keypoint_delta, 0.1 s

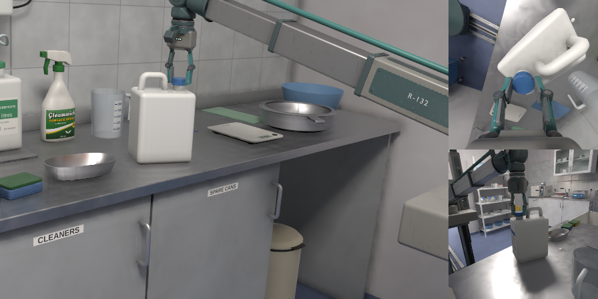R -101 265 1672, 1 100 0, -97 1 25, 40. Camera 498, 2 26 96, 100 -9 0

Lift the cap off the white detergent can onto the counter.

R500491500494500501506500499
